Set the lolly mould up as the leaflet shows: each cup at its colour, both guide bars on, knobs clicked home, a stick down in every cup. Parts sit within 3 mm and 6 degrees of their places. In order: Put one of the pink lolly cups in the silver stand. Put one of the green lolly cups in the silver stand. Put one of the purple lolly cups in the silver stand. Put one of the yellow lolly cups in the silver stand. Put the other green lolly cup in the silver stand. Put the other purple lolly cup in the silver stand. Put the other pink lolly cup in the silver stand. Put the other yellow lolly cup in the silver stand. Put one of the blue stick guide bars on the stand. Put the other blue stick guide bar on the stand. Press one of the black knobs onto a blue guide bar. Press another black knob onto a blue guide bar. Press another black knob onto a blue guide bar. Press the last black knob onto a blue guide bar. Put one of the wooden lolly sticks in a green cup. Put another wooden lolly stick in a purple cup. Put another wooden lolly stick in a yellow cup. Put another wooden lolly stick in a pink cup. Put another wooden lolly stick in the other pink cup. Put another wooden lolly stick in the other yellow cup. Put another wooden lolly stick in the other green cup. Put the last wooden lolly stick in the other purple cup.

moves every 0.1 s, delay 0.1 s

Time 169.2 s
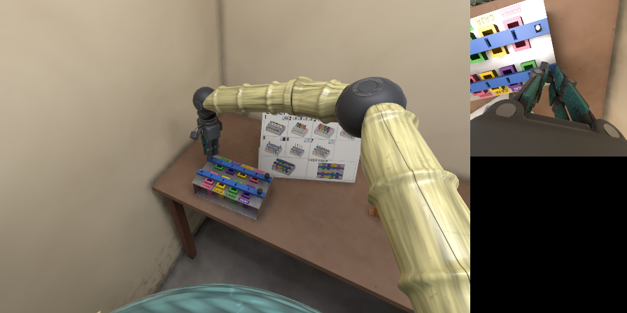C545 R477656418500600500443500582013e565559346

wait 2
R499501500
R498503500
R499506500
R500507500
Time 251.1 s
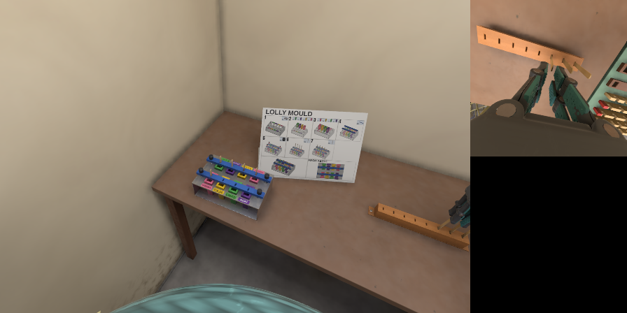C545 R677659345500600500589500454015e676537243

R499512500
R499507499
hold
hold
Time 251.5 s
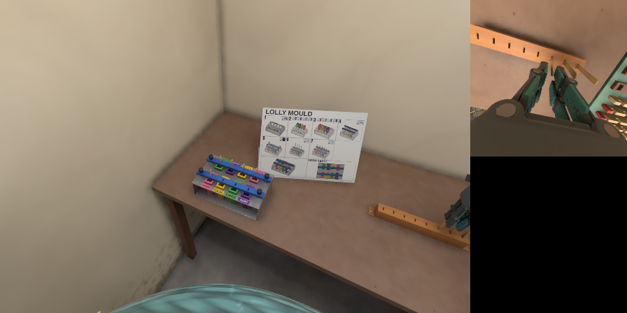C545 R677663345500600500589500454015e677539244

R499499500500500500485
hold
hold
hold
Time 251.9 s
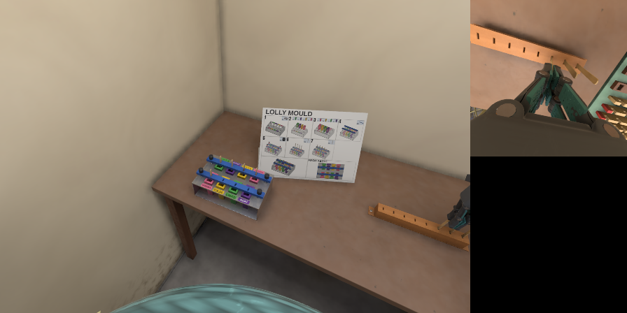C545 R677663345500600500589500454001e677539244

hold
hold
R499493500
R499486500
R499477500
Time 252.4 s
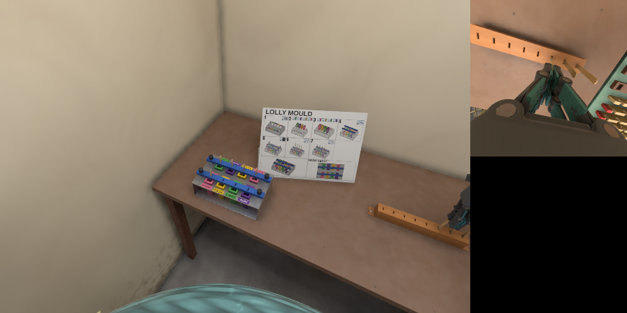C545 R677662345500600500589500454001e676538244

R498471499
R496470500500500500500
R491473502
R477476506
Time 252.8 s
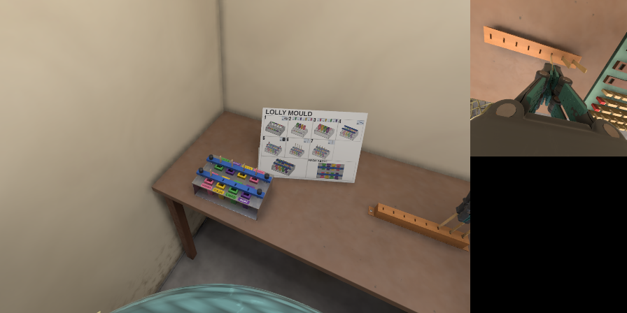C545 R676649345500600501589500454001e676533239

R461479509
R451484511
R448488512
R448491512
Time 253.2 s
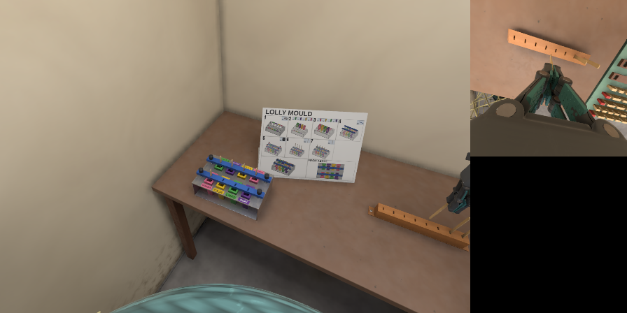C545 R659641349501600500589500454001e672525245

R448493512499499501500
R447494512
R446494512
R447494512
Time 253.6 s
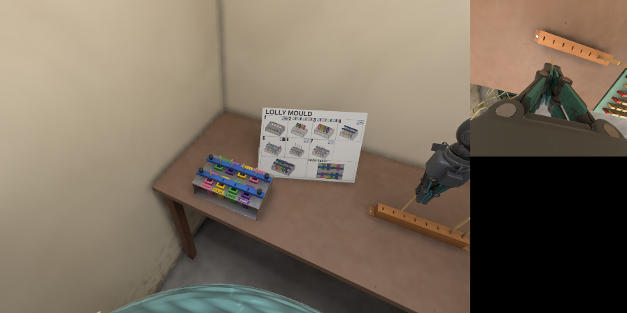C545 R639639354500600499589499455001e667520254

R447494512
R447494511
R447494512
R447494512500499501500
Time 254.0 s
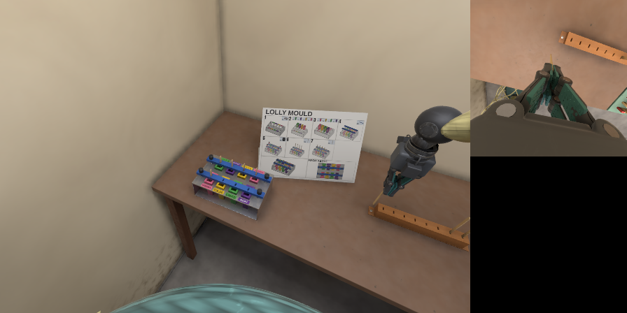C545 R613636359500600499589499455001e656512270

R448494512
R447494511
R448494511
R447494512
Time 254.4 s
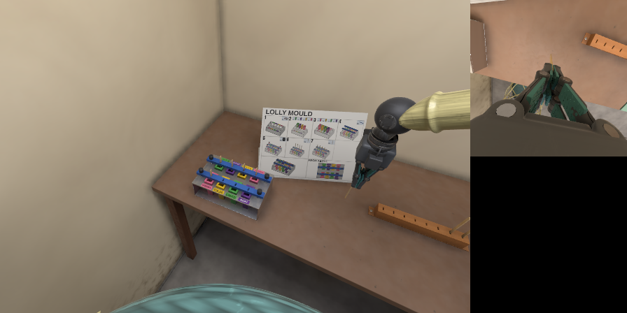C545 R592634364500600499589499455001e647509281

R447494512
R448494512500499500500
R448494512
R448495511
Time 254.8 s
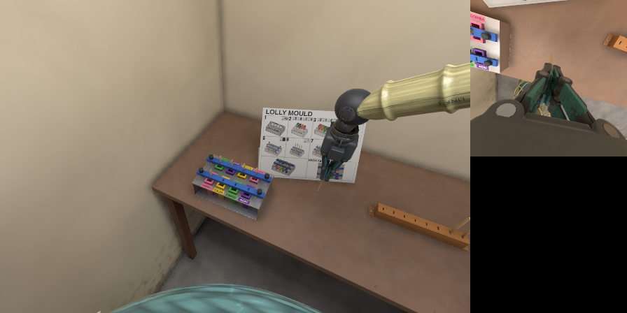C545 R569631369501600499590499456001e633505294

R448495511500500501500
R448494512
R448494512
R448494512
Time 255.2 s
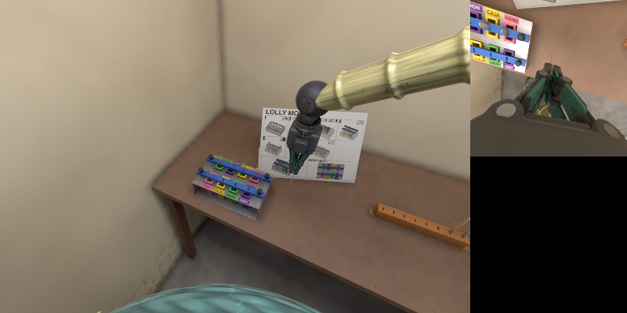C545 R546629374500600499590499456001e618503306

R447495511500499501500
R448496511
R449498512
R450500512500500500500
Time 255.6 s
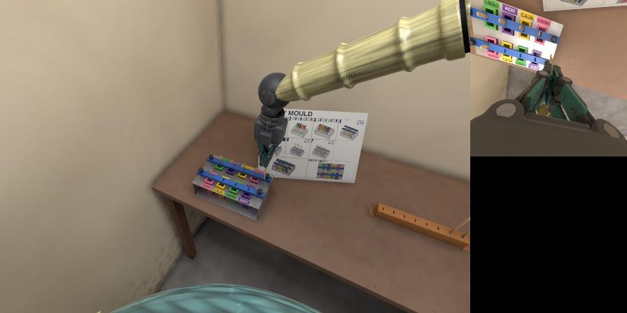C545 R523627379500600498590499457001e602504316

R452501510
R456503509
R461504508
R468506507
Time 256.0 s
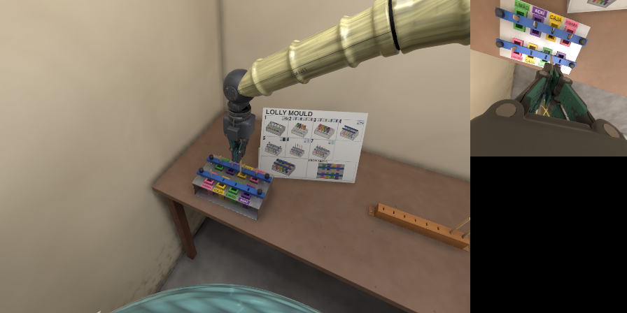C545 R500628385500600498590499457001e582508326

R474508506
R481510504
R488511503
R494510501
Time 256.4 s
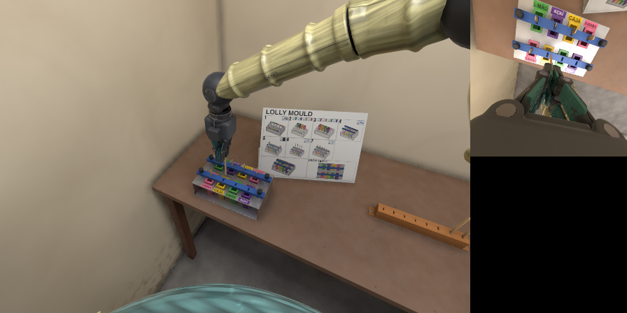C545 R489631387500600498590499457001e574512330

R498507500
R500503500500499500500
hold
hold
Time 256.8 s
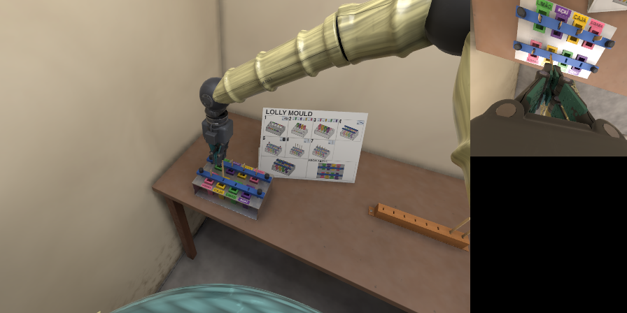C545 R488634387500600498591499458001e574513331

hold
hold
hold
R501500499
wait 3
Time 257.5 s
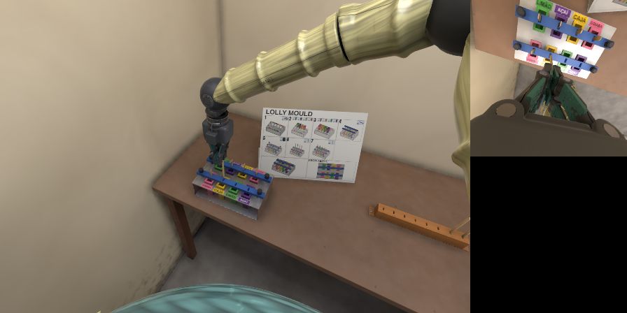C545 R489634387500600498591499458001e574513331

R500502499499500501500
R500504497498501501500
R500506498
R500509499
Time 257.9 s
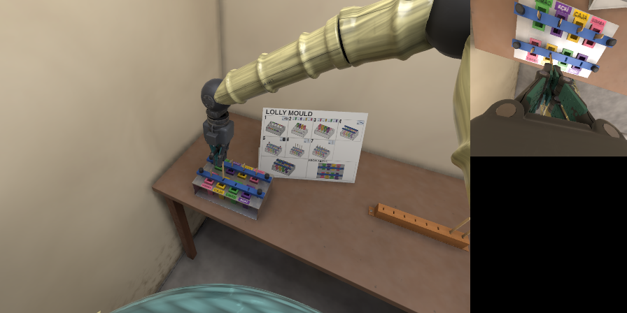C545 R489636386499600496590499457001e574515331

R499510500
R499512500e495503502
R500519500
R500525500
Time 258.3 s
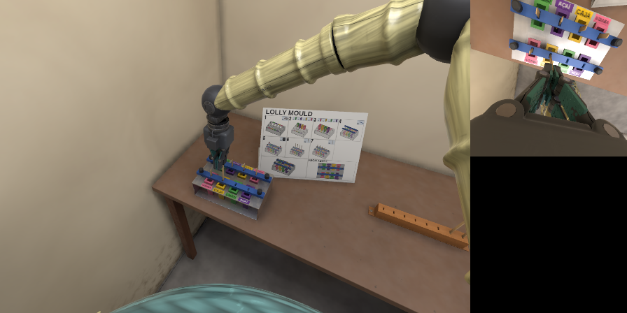C545 R488642386499600496590499457001e573517333

R500531500
R500533500
R500529500
R500524499
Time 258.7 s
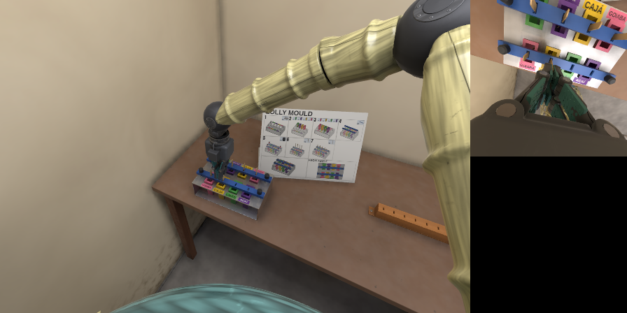C545 R488655386499600496590499457001e570525337

R500518499
R500513500
R500506500
R500501500
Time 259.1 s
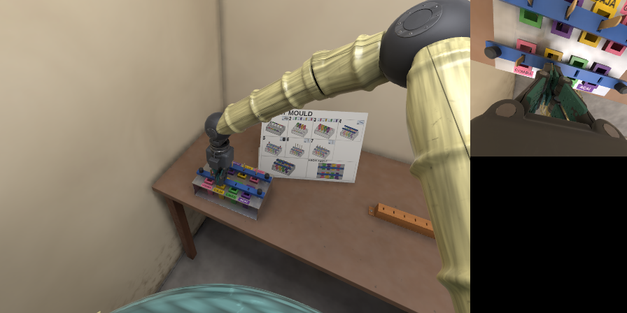C545 R488661386499600496590499457001e569528338

hold
hold
R500500500500500500510
R500500500500500500509
hold
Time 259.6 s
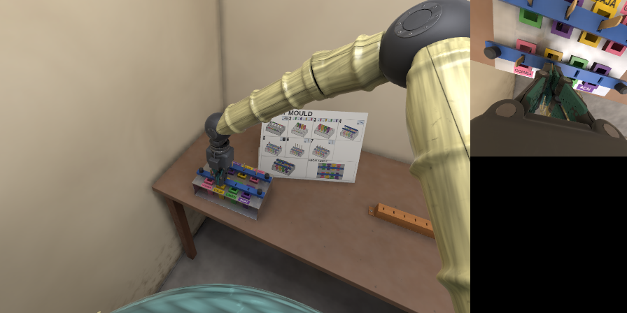C545 R489661386499600496590499457015e569528338

R500500500
R500494500
R500483500
R503473499
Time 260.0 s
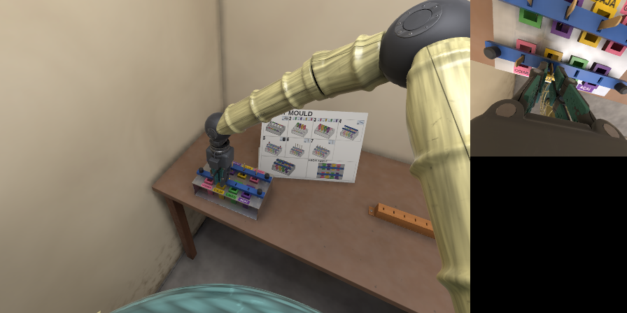C545 R488659386499600496590499457015e570526337

R507468497
R519471495e519477486
R537479492
R548488489500500500500
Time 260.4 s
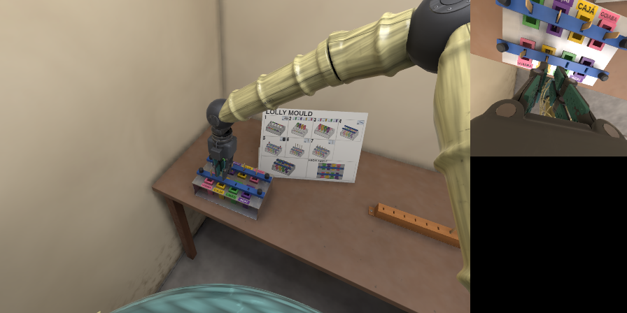C545 R495647385499600497590499457015e579517331

R552495489
R551498489
R551499488
R552499488500500499500
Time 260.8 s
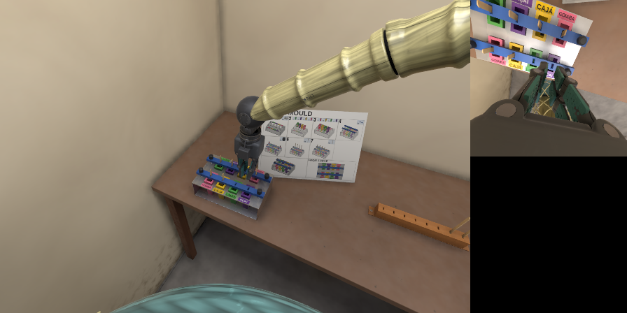C545 R514644381499600497590500457015e592513326

R552500488
R551500488500500500503
R551501489e534494477
R551501489500501499500e532495477
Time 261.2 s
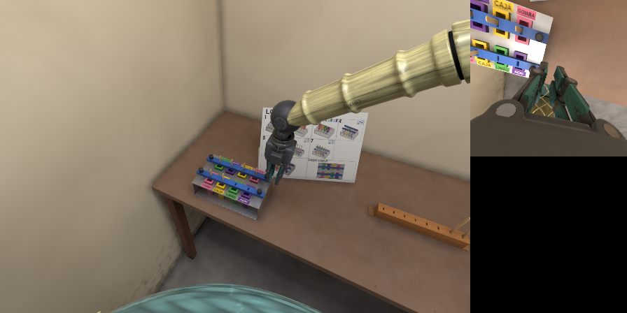C545 R538644375499600498590500457016e610511316

R551500489e534497475
R552500488
R552500488
R551500488
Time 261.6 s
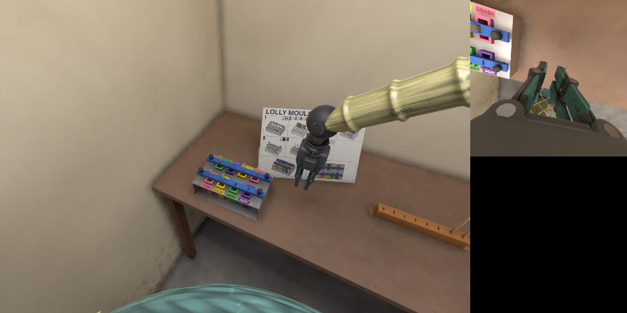C545 R564644370499600498590500456018e630510302

R550500489
R551500489
R552500489501500499500
R552501488
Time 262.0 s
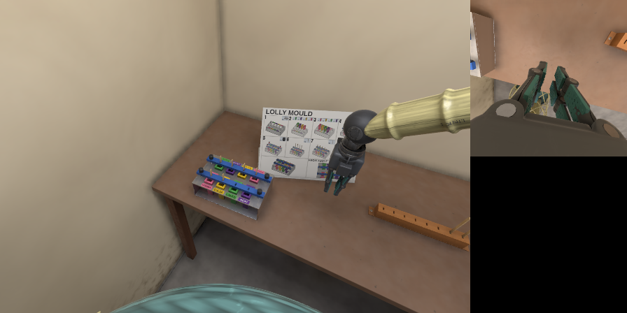C545 R586644365499600498590500456018e644512288

R551501488
R551500489
R551500489500501499500
R550500488
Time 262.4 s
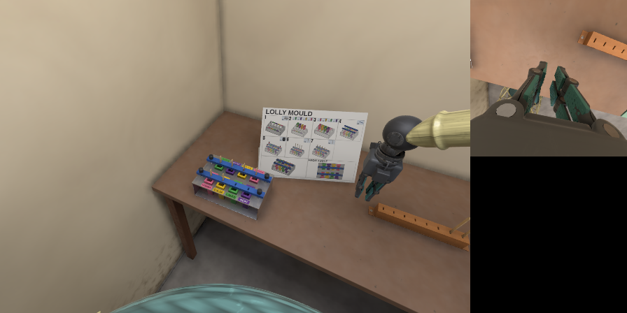C545 R609645359499600499590500456018e656515273

R551500488
R551500489
R551500489
R551501489
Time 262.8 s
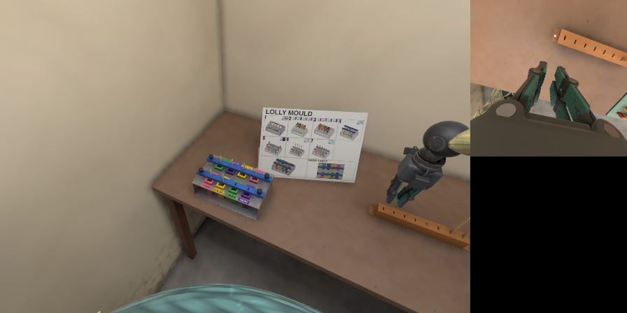C545 R629645355499600499589500455018e663518262

R551501489
R551500488
R551500488501501499500
R550501489
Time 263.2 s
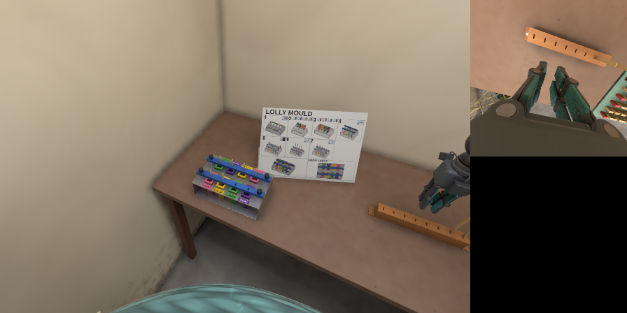C545 R655645349499600499589500455018e671525246

R549503489
R545505490
R539506491
R532507493
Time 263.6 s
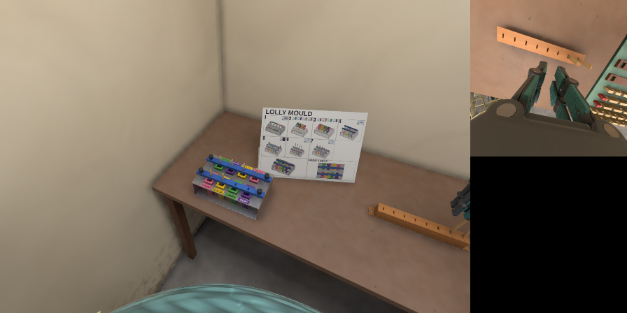C545 R676647345499600500589501455018e675531239

R524509495
R515510497
R507509498
R502506499
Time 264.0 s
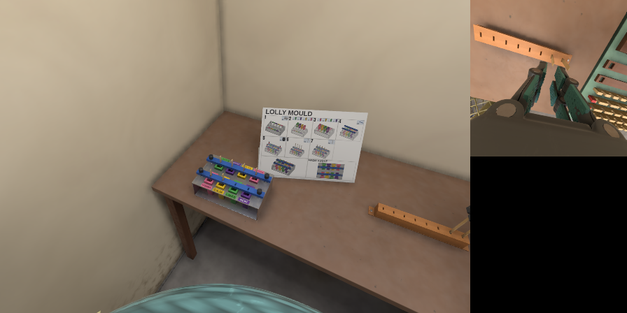C545 R686651342499600500589500455018e676535238

hold
hold
hold
hold
hold
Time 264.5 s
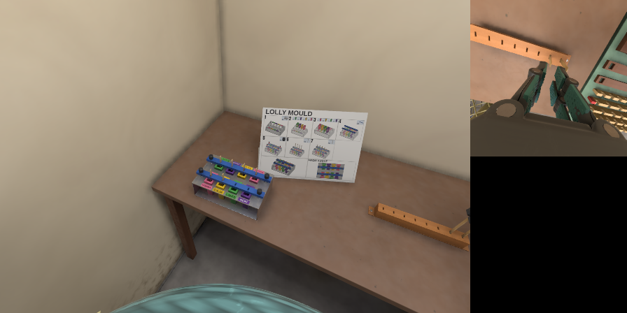C545 R686652342500600500589500455018e677535238

R498499501
hold
hold
hold
R500507502
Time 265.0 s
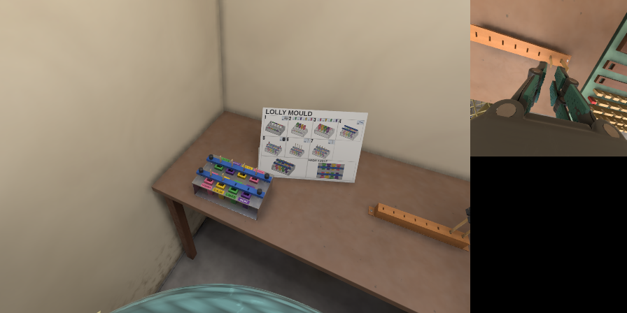C545 R686652343500600500589500455018e676535238

R500514504500501500497
R500517504
R499515502
R499514499
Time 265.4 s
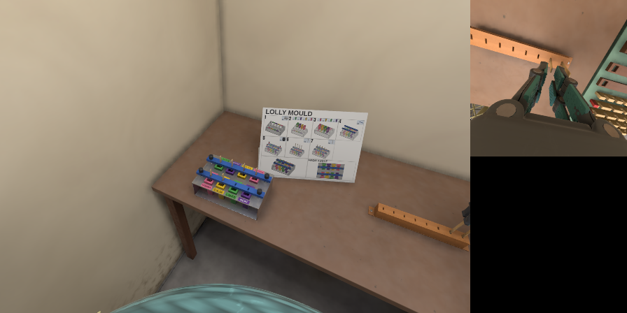C545 R686657344500600500589500454015e676537241

R499512499
R499507500
hold
hold
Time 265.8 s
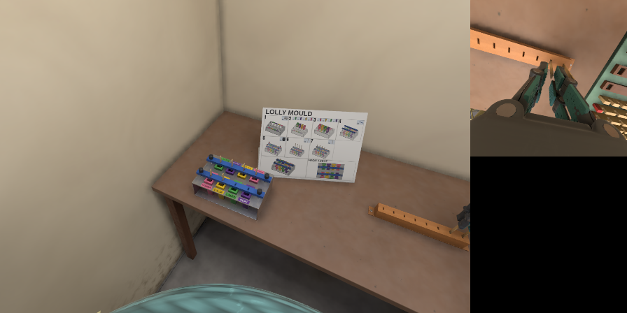C545 R686663344500600500589500454015e677539243

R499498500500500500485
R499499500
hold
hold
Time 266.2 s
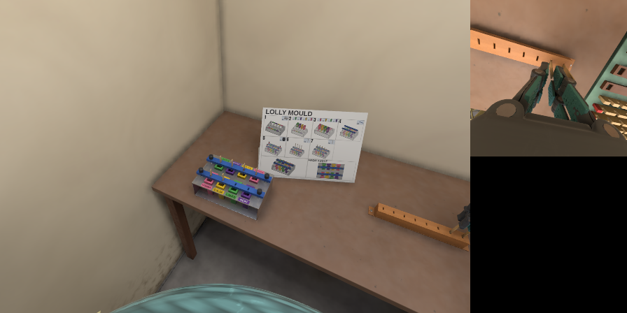C545 R686663344500600500589500454001e677539244

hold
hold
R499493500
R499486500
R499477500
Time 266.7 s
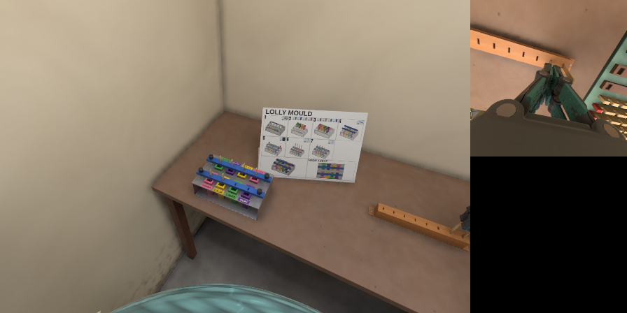C545 R686661344500600500589500454001e676538242

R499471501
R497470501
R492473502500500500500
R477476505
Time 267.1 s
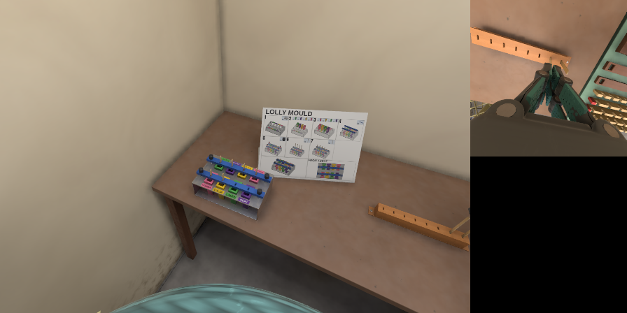C545 R686650344500600500589500454000e676534239

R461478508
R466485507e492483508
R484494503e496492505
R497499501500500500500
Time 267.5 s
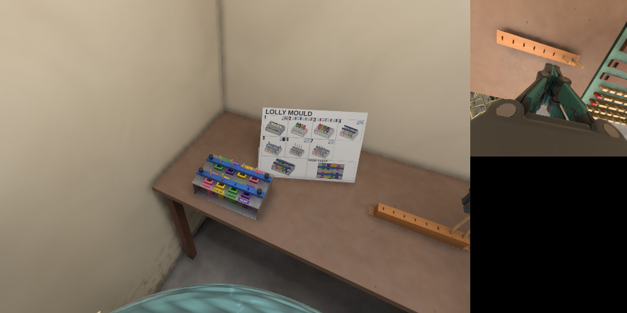C545 R674642346500600500589500454000e674527240

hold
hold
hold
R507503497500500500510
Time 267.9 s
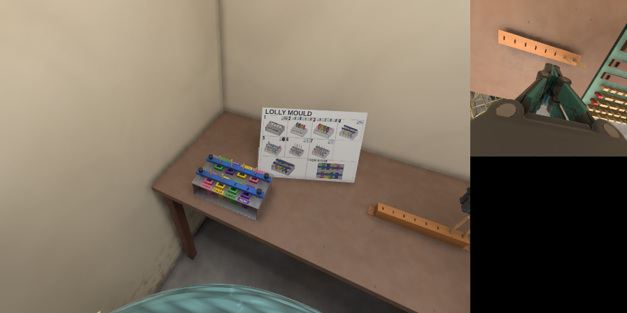C545 R673642347500600500589500454000e673527240

R518508493500500500517
R526513490500501500500
R527515491500501500506
R519516493
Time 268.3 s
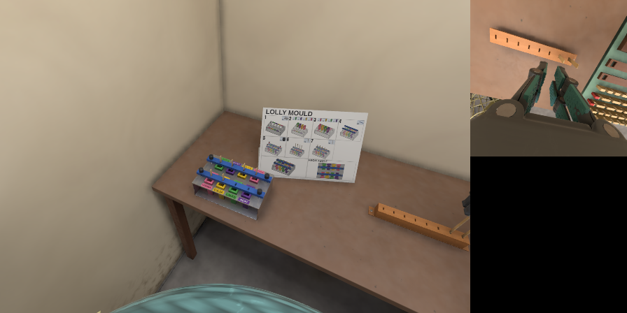C545 R680645344500600500588500453017e675530238

R510515496
R504512498
R501508499
hold
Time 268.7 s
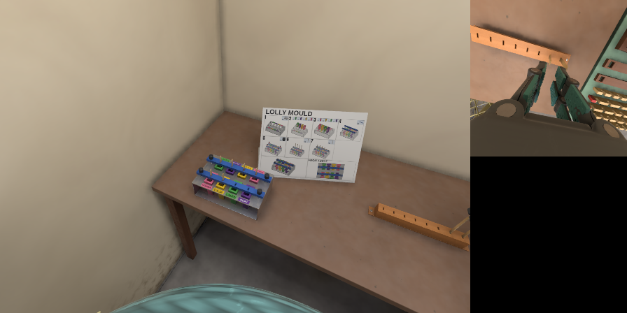C545 R686652342500600500588500453020e677534238

R499500500
hold
hold
R499506506500500500497
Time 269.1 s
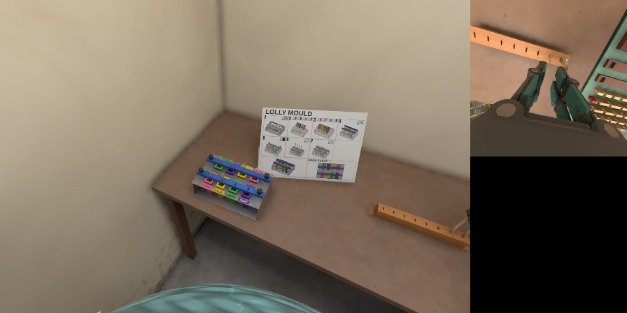C545 R686653342500600500588500453020e676534238

R499513510500500500496
R499516508
R499516503
R499515499
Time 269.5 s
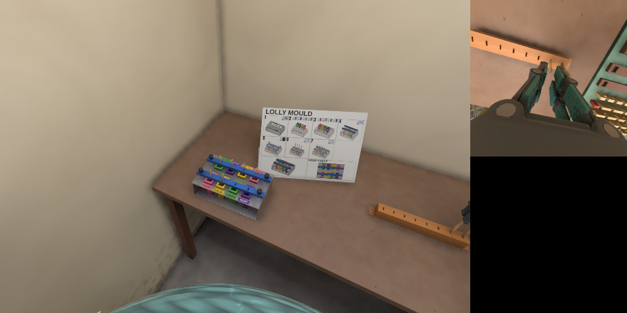C545 R686657345500600500588500453016e676536242

R499512499
R499507500
hold
hold
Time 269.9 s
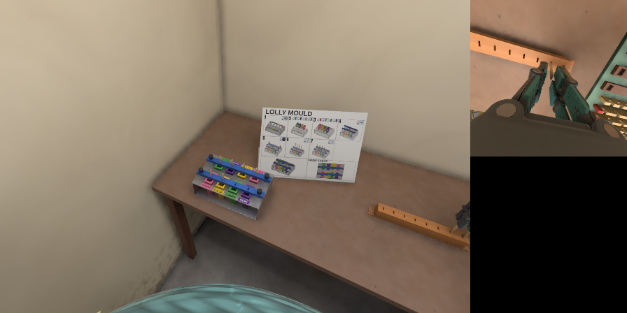C545 R686663345500600500588500453016e676538245

R499499500500500500484
hold
hold
hold
